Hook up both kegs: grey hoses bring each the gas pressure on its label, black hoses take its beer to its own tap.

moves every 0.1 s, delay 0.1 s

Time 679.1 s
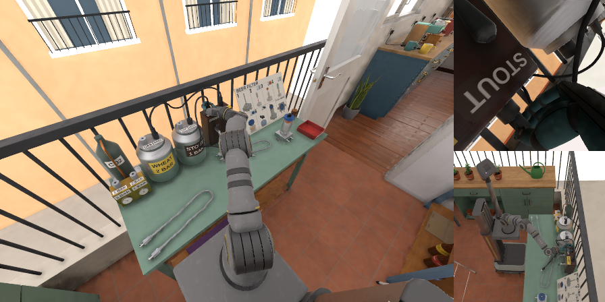C547 R480617446469498595405499469010t512528604i516551605m503549605e510586339

R500513500
R500508500
R500502500
R500498500
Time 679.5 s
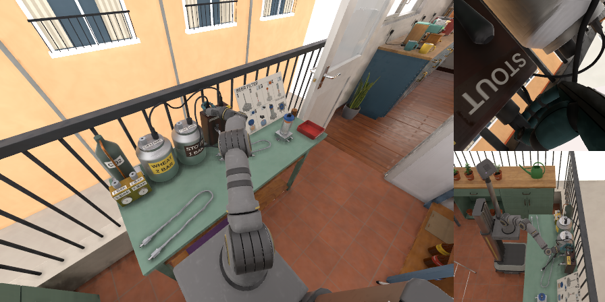C547 R479617446470498595405499470010t512527604i516550605m503549605e510585338

R500495500
R500495500
Rt505538477m501487493
R500500500
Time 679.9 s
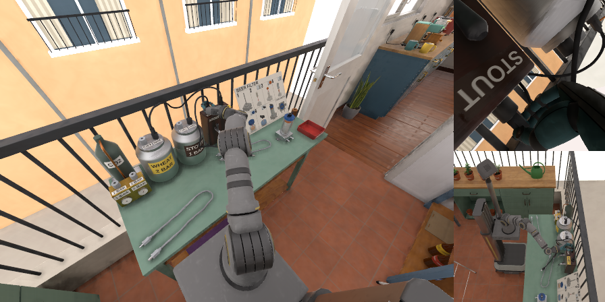C547 R480616445470500595405500470010t514527604i517550605m504548605e510583337

R500504500
R500505500
R500505500
hold
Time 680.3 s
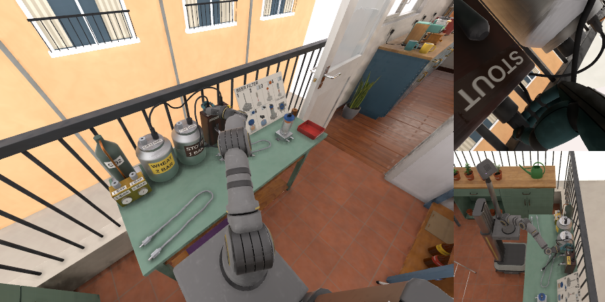C547 R479616446470499595405500470010t514527604i517550605m505548605e509584337

hold
R500503500t501522492i500486495m500493497
R500501500t501500500i500499500m500499500
Rt500499500i500501500m500501500
Rt500499500i499502500m500502500
Rt500499499m500503499
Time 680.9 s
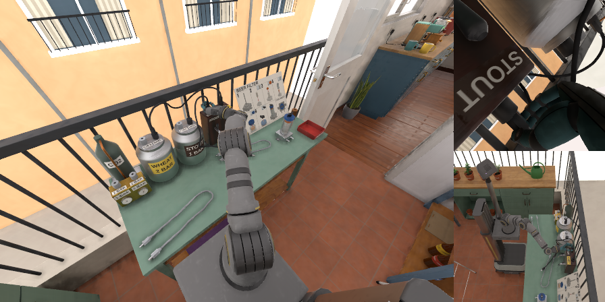C547 R480616445470500595405500470014t514524605i517552605m504549605e510584337

Rt500498500i500502500m500503500
Rt500493500i500509500m500510500
Rt499493500i501509500m500511500
Rt499496500i501506500m499508500
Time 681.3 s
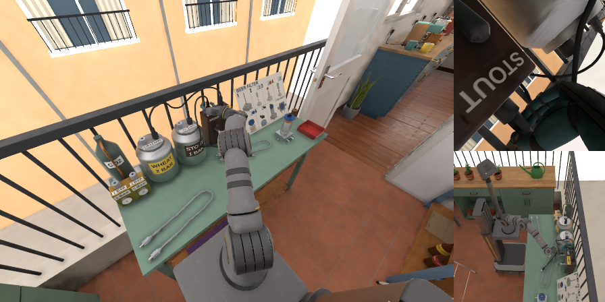C547 R480617445470500595405500470024t514520604i517557605m504556605e510584337

Ri501501500m499502500
R503498493499499500500t500501500i500498500m499498500
R507497480497496501500
R515497460494492501500t500501500i500499500m500499500
